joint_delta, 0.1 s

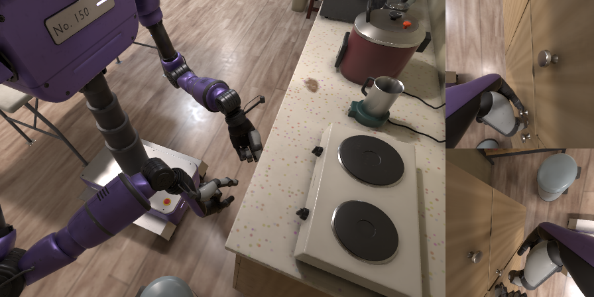R joints 33 42 -60 121 -153 66 7, 672 -116 701, 59 73 -35, 0 -43 -91, 34, tips 26 40 218, 27 124 220, 11 76 130, -17 70 116, -37 69 105. L joints 13 8 -29 107 4 -77 153, 755 85 650, 66 -63 -40, 0 -54 84, 6, tips 26 -57 217, 28 -103 219, 11 -75 124, -17 -70 111, -37 -69 100. Torso joints 414. Camera 830 -539 1604, -24 54 -80, 92 39 -2

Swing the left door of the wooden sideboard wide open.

Ri500500500m500500500l500500500 L483525500528529507472494t503478494i503520493m500500494r500499495l501499496
